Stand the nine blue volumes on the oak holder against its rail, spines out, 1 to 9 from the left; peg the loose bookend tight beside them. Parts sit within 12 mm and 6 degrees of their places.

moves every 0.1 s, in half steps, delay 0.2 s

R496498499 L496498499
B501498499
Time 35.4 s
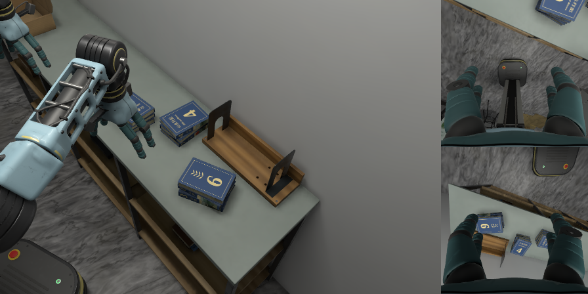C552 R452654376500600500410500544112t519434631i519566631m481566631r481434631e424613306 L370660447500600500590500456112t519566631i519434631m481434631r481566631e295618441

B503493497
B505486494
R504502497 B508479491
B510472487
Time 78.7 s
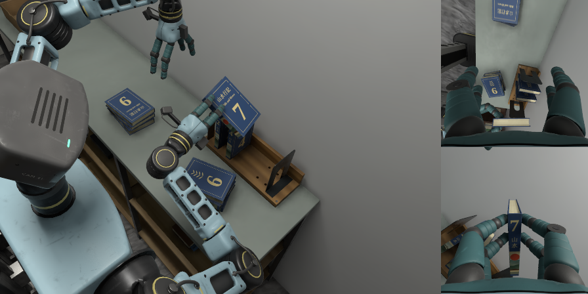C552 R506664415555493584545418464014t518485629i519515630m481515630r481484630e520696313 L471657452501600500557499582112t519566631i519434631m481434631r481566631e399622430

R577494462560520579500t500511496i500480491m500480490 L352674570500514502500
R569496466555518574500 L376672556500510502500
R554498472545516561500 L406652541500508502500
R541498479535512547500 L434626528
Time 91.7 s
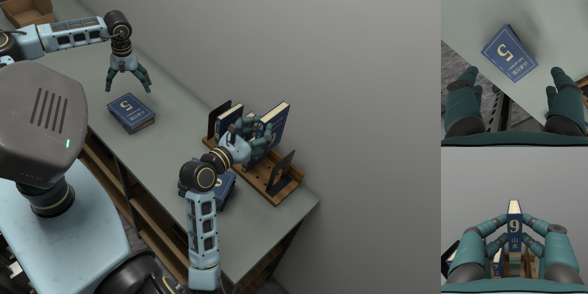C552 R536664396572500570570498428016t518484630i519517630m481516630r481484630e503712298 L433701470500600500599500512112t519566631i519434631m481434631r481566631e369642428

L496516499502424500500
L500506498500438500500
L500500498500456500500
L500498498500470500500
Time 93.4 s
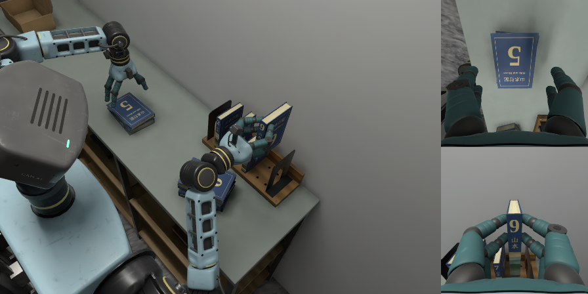C552 R537664396573500569569500427016t518484630i519516630m481516630r481484630e502712299 L431708471500600500571500571112t519566631i519434631m481434631r481566631e368645428

R504560499502502498500 L480536514
R504588501 L473550521500496500500
R507614503 L470558526
R507630505500500500500 L470560524
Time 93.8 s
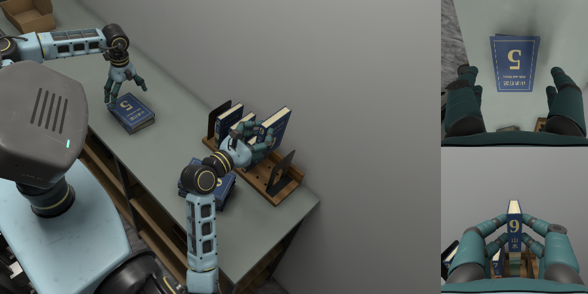C552 R537669396573500568568500427016t518484630i519516630m481516630r481484630e501713297 L429712472500600500570500571112t519566631i519434631m481434631r481566631e368645428

R507634503 L476556516
R507628503 L485550509
R504608501 L492544503
R502584500 L498540500
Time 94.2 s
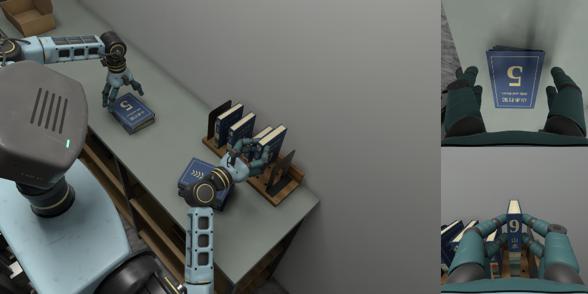C552 R538689397573500568568500427016t518484630i519516630m481516630r481484630e498715288 L425721476500600499570501572112t519566631i519434631m481434631r481566631e368647428

R502558500 L498532498
R500538498 L500522498
R500522498 L499512496
hold
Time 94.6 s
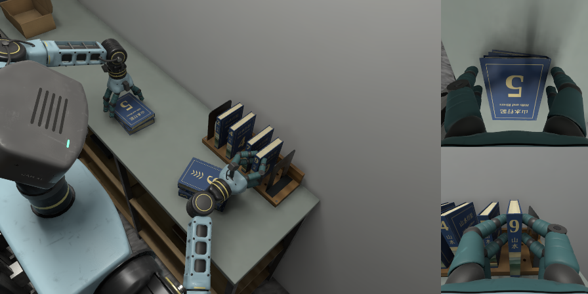C552 R539702398573500568568500427016t518484630i519516630m481516630r481484630e496716285 L424728477500600500570500572112t519566631i519434631m481434631r481566631e370648429

hold
hold
L500498498
R502500498
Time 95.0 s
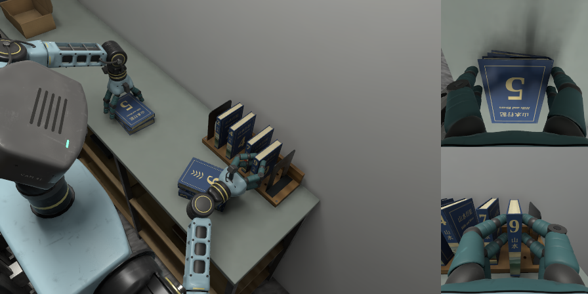C552 R539704398573500568568500427016t518484630i519516630m481516630r481484630e496716284 L424729477500600500570500572112t519566631i519434631m481434631r481566631e370648429

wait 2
Rt500506498i500489496m500489496r500510496 Lt500487500i500512500m500512500r500488500
Rt500500501i500501500m500501500r500501500
R500500498t500498500i500502500m500502500r500498500 Lt500492500i500511500m500510500r500490500
R495500493t500496500i500504500m500504500r500496500 Lt500496502i500509503m500508503r500492503
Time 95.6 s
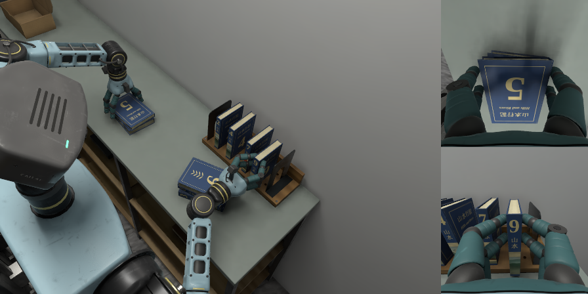C552 R539705398573500568568500427017t518483630i519516630m481517630r481483630e496716284 L424729477500600500570500572104t519559631i519439632m481439632r481560631e370648429

R481500483t500489500i500510500m500510500r500489500e498498486 L500494498t500482504i500531505m500529505r500471504
R465502476t500485500i500514500m500514500r500485500 L500486498t500468503i500549501m500549501r500452500
R453506488500498500500t500489500r500488500 L496466501t500464501i500555497m500554497r500446496
R449510509i500507500m500507500 L493440505t500464500i500555496m500555496r500445495
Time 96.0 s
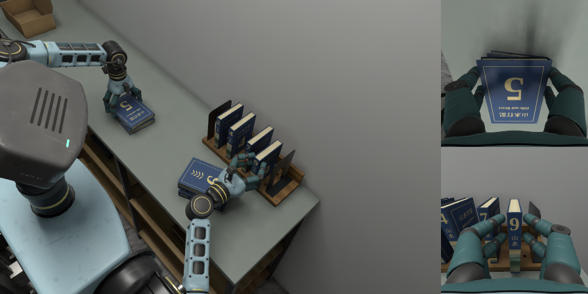C552 R537705397573500568568500427032t518475631i519524630m481524631r481476631e496716284 L424729477500600500570500572100t519558632i519441632m481441632r481558632e370648429

R457510520 L482404515502506500500i500555496
R471508521500498500500t500499501i500501501 L476368525500512500500
R491504520 L474336525500524500500
R508500521 L477312520500538500500
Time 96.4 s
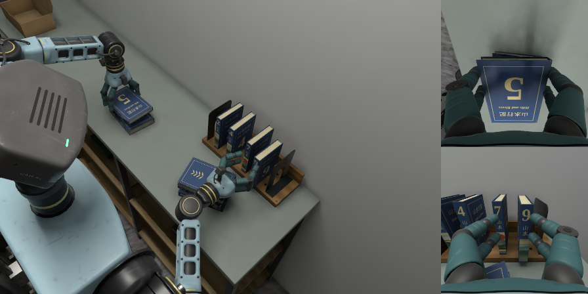C552 R530706398573500568568500427049t518467630i519532631m481532631r481467631e493716283 L423719479500600500571500571099t519557632i519442632m481442632r481557632e368647428

R520498523 L486302511500554500500
R526498524 L492302503500570500500e519458507
R524500520 L498324498500586502500e526452508
R519500513m500500501 L501350496500600502500
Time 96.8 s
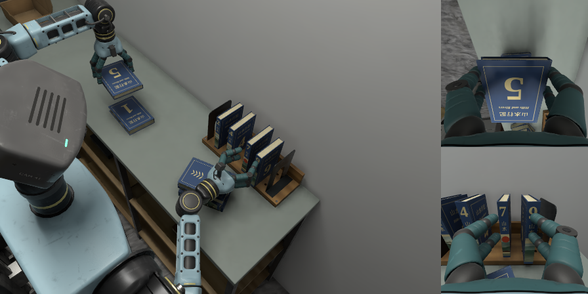C552 R531706401572500569569500428050t518467631i519533631m481533631r481467631e492716287 L419691482500600501584499554099t519557632i519442632m481442632r481557632e366644427

R509500505 L508388490498608502500
R499498496 L518420485498614500500
R483498487500498498500 L538452473498616500500
R466498478497498494500 L558476459500616500500
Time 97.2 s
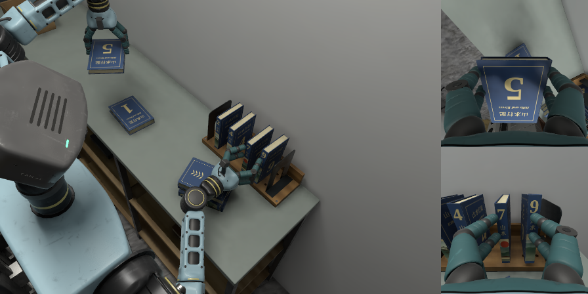C552 R534707404572500569569500428050t518467631i519533631m481533631r481467631e494716289 L420669482500600500600500504099t519557632i519442632m481442632r481557632e370637428

R448498481489496484500 L585490443500616500500
R433492489478494469500 L609494428500616500500
R416476505463490450500 L635496412500614500500e557472514
R403456517452486433500 L657498398498614500500e578466517
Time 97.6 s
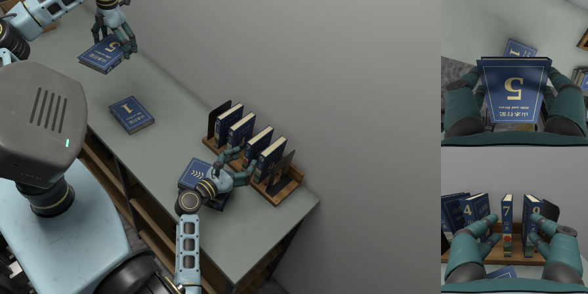C552 R528706402571499570570494429050t518467631i519533631m481533631r481467631e492716287 L429665476500600501583501444099t519557632i519442632m481442632r481557632e373635429

R393428525444482420500 L672500389498616500500e598462515
R387404528438480413500e510494537 L680500381498614500500e616464512
R383384530436480412500e511490553 L684498379498610498500e633466505
R385374528434480410500e514486567 L684498379498602498500e645470495
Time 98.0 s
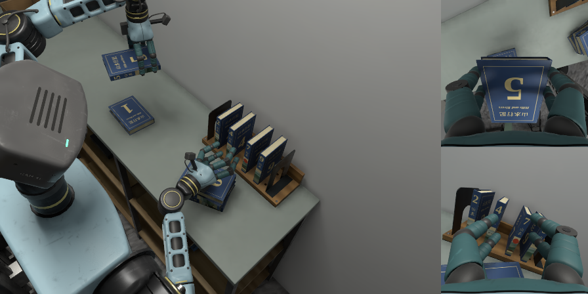C552 R513699405565494576565453441050t518467631i519533631m481533631r481467631e491716288 L454665461499600501534501406099t519557632i519442632m481442632r481557632e384630431

R395372526436480410500 L684498379498590498500e657476483
R410378520436478412500 L680500381498576498500e661480468
R433396514444480420500 L669500387500558498500
R455416508452484433500 L654500396500544498500
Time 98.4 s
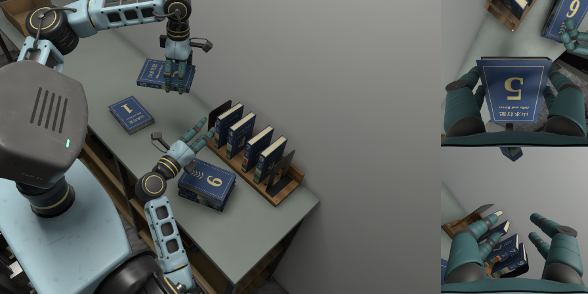C552 R495680410554494584536411471050t518467631i519533631m481533631r481467631e493714297 L482665443499600500480500402099t519557632i519442632m481442632r481557632e406625431

R474446502467488453500 L631498412500528498500
R488468500479492471500 L605498427
R499484504489496484500 L578498446
R506492513 L554498460
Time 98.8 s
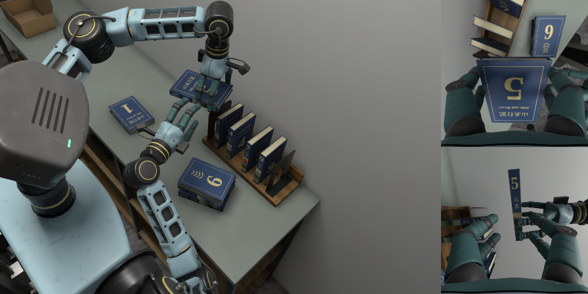C552 R488668411546499589504400497050t518467631i519533631m481533631r481467631e497710308 L506665428499600500457499410099t519557632i519442632m481442632r481557632e429623424

R513496528 L530498476
R519498539 L514498489
R519498541
R516498536
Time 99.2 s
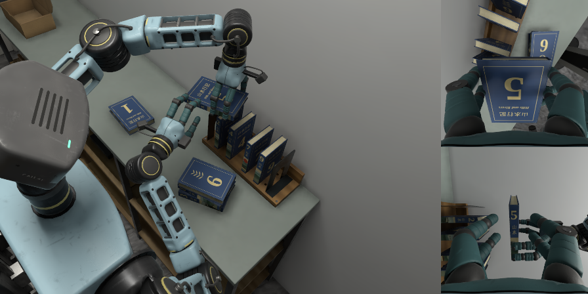C552 R489667414545500590499400500050t518467631i519533631m481533631r481467631e499708310 L515665422499600500456500410099t519557632i519442632m481442632r481557632e439624418

R512500522
R506500511
hold
R500498500
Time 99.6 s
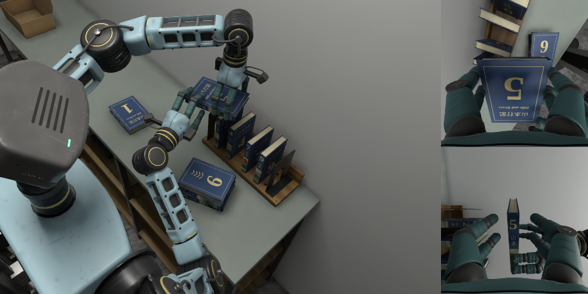C552 R492667420545500589499400500050t518467631i519533631m481533631r481467631e500706313 L515665422500600500456500410099t519557632i519442632m481442632r481557632e440624417

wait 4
L497498496
hold
hold
hold
R500500498500498500500t500512500i500488500m500488500r500511501
R500500498498498500500
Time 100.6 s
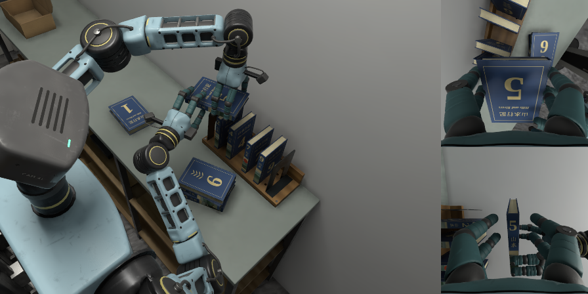C552 R492667421544500590499400500050t518467631i519533631m481533631r481467631e500706314 L515665422500600500456500410099t519557632i519442632m481442632r481557632e440624417

Rt500513499i500487499m500487499r500512500
R499500496498498498500t500506500i500489500m500488500r500512500
Rt500506500i500494500m500494500r500506500
Rt500505500i500495500m500495500r500505500
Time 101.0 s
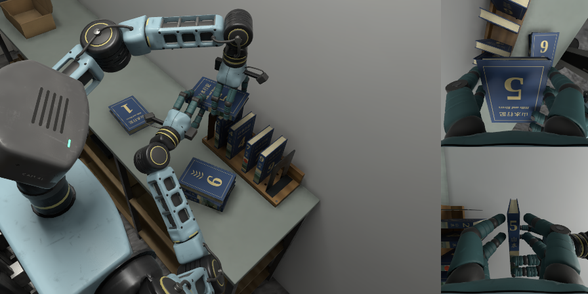C552 R492667421544501590500400501025t518480631i519521631m481521631r481478631e500706314 L515665422500600500456500410099t519557632i519442632m481442632r481557632e440624417

Rt500503499i500496499m500496499r500504499
Rt500506497i500489496m500489496r500511496
Rt500511495i500483492m500482492r500517492
Ri500482492r500518492
Rt500511495i500481491m500481491r500519491
Rt500512495i500480490m500480490r500520490
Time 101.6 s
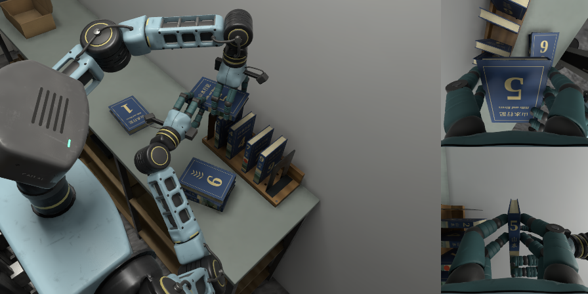C552 R493667421543501590499400501012t518485630i519514630m481514631r481485630e501706314 L515665422500600500456500410099t519557632i519442632m481442632r481557632e440624417

Ri500479490m500479490r500521490 Lt500473502i500543501m500542501r500458500
Rt500512495 L497496496t500491502i500514503m500514503r500486503
L500486498t500501500i500499500m500499500r500501500
R499498496500500502500 L500456500t500503500i500497500m500497500r500503500
R501498496503500504500 L502422502t500504500i500497500r500504500
R507496495508502513500 L504398510t500507500i500496500m500496500r500506500
R513494494518506523500 L503392520502498500500m500496500
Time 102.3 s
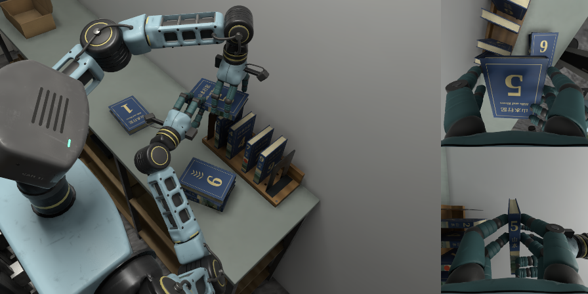C552 R492667421543501590499400502012t518485630i519514630m481514631r481485630e501706314 L515662423500600500456500410104t519560631i519439632m481439632r481560632e440623417

R525490492532510541500 L487418529500490500500i500497500m500497499
R535488490542514556500 L462450537500480500500m500498499
R545486488550516568500e464514490 L429476547500464500500i500499499r500500499
R553486487556518576500e479508496 L400490556502450500500
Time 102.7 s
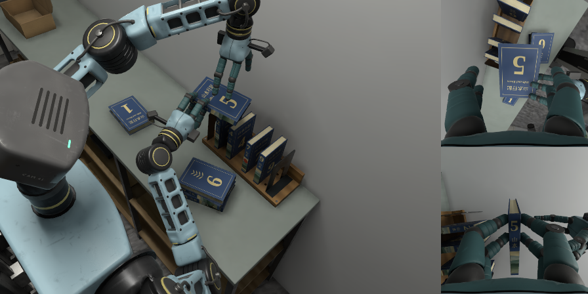C552 R495666420546498589514401491012t518485630i519514631m481514631r481485630e498707313 L515647426500600500458500409112t519566631i519435632m481435632r481566632e445618410

R556486486561520581500e496500501 L371498565502432500500
R560488483563520582500e505496507 L352504572500418500500
R562490483563520582500e502494510 L337520577500404500500e343508568
R560492483563520582500e506492513 L329542580498394502500e337522555
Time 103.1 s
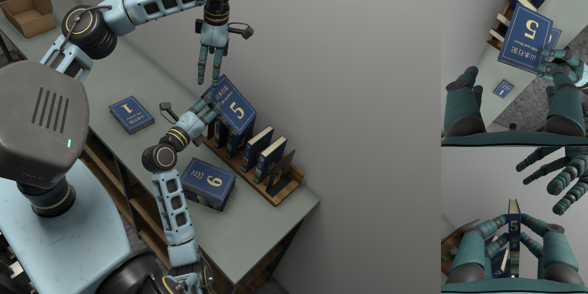C552 R504665418556494583549422461012t518485630i519514631m481514631r481485630e494709311 L500645436501600501485501401112t519566631i519434631m481434631r481566631e432616419

R556494484560520579500e499492516 L324578583498386502500
R550496485555518574500e507490517 L324612583498384502500
R538496487547516561500e503490516 L324648583498382502500
R529496489536512546500e509490515 L329672580500384500500
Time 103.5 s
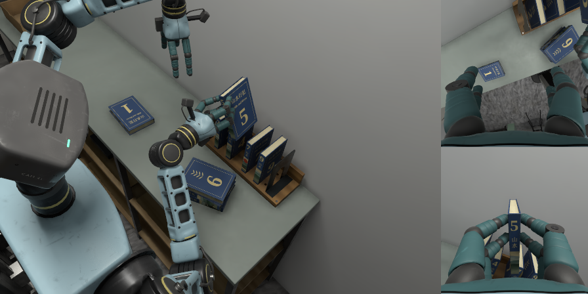C552 R514664416567496574569467436012t518485630i519514631m481514631r481485630e495708313 L474653449501600501541500409112t519566631i519434631m481434631r481566631e406619429

R517498491524508530500e514490510 L342686572500384500500
R509498494e517492507 L359690563500384502500
R505498495e515492505 L383682551500384502500
R503498495502502502500e509496505 L404670541500384502500
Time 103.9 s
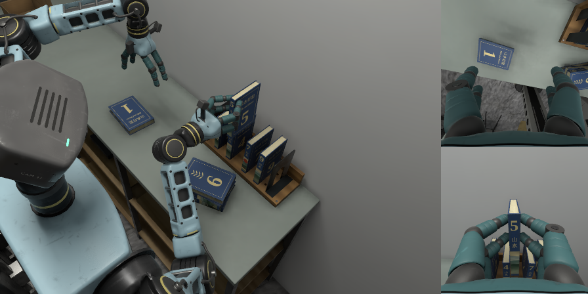C552 R518664415572500569569498428012t518485630i519514631m481514631r481486630e496707315 L447680463501600500587499451112t519566631i519434631m481434631r481566631e380633431

L430640530500386502500
L453610520502388502500
L473570511502396502500
L486540502502406500500
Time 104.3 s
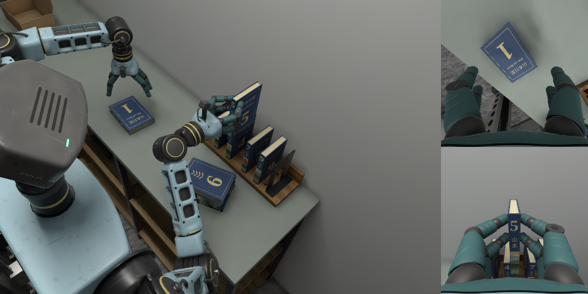C552 R518664414573500569569500427012t518485630i519514631m481514631r481486630e497706315 L433706470500600499599500512112t519566631i519434631m481434631r481566631e369643428

L494516499502422500500
L497504496502438500500
L499500496500454500500
L501498496500470500500
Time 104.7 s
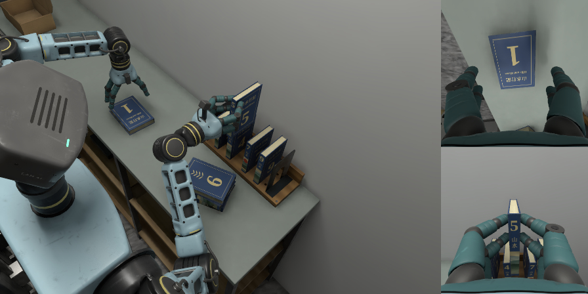C552 R519664414573500569569500427012t518485630i519514631m481514631r481486630e498706316 L430713471500600500581500558112t519566631i519434631m481434631r481566631e368645428

L502498498500482500500
hold
hold
hold
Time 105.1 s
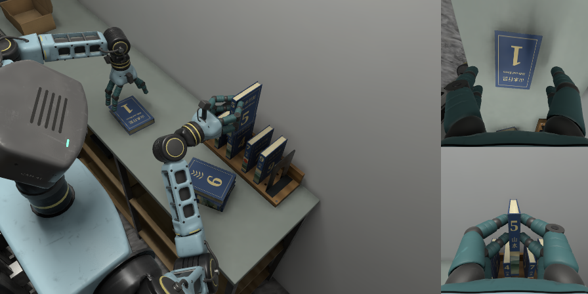C552 R518664414573500569569500427012t518485630i519514631m481514631r481486630e498706316 L430713471500600500570500571112t519566631i519434631m481434631r481566631e368645428

hold
hold
Rt500511496m500478489
hold
L501496496
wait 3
R500510498 L496508503500504500500
R502526500502502500500 L489518508500510500500
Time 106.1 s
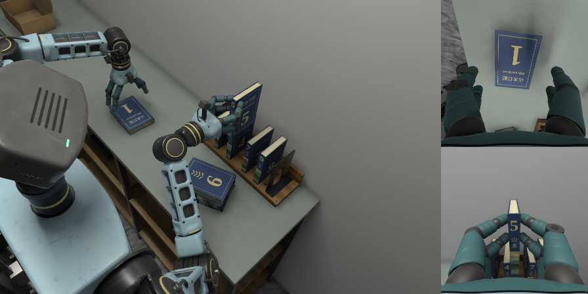C552 R518664414573500569569500427012t518485630i519514630m481514631r481485630e498706316 L431713471500600500569500572112t519566631i519434631m481434631r481566631e368645428

R504558501 L483538517500514500500
R504588501502502502500 L476552525502518500500
R505616503 L472562527502514500500
R505632505e501518461 L472562527502510500500
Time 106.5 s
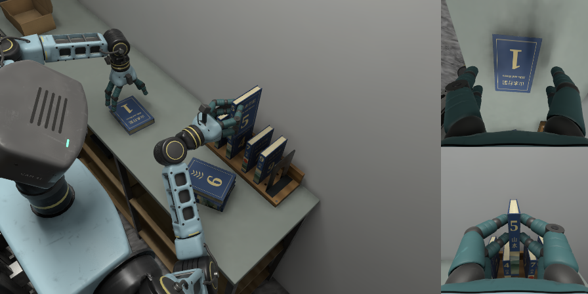C552 R519669415573500568568500427012t518485630i519514630m481514631r481485630e497707314 L429716473500600500573500568112t519566631i519434631m481434631r481566631e368646428

R505634505500500500500e502514467 L479558520
R505628505e502508475 L488550512
R503606506e498506486 L495544505
R501584504e497504492 L498540500
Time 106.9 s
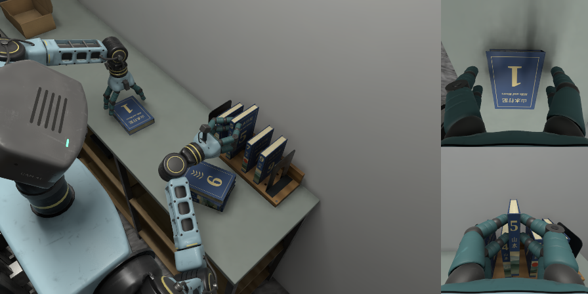C552 R520689416574500568568501426012t518485630i519514630m481514631r481485630e497710308 L425726477500600500577500564112t519566631i519434631m481434631r481566631e370647429

R500558500e497502496 L498532498
R500538498 L500522498
R500520498 L499512496
R500510498
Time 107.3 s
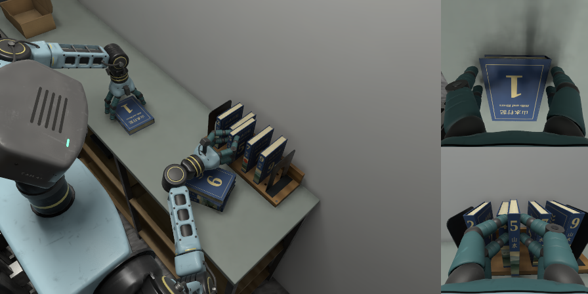C552 R520703417574500568568501426012t518485630i519514630m481514631r481485630e497711306 L425733478500600500577500564112t519566631i519434631m481434631r481566631e372648430

hold
hold
hold
Rt500508497i500484492m500483492r500516493 Lt500494500i500507501m500506500r500493501
